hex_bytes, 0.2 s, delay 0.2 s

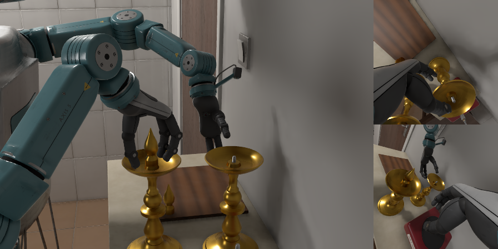R -66 335 726, 0 100 0, 79 0 61, 44, tips 15 17 124, 24 76 125, 6 76 125. L 84 413 941, 25 33 -91, 7 -94 -32, 77, tips 15 -3 124, 21 -96 126, 4 -93 125. Base. Camera 648, 0 35 94, 100 0 0

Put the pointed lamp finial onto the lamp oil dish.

8548137B18008008398A98008008008008008008008008007FF7EC7A48008008001B6800800800800800800800800800800800800
